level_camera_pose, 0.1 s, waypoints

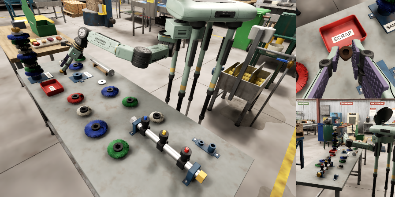R -496 469 898, -62 75 -21, -32 0 95, 22. Base. Camera 617, 3 61 79, 100 -5 0
R376617474438575479468500595022 B500500500

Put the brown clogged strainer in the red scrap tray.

R363623469440577481469500595017
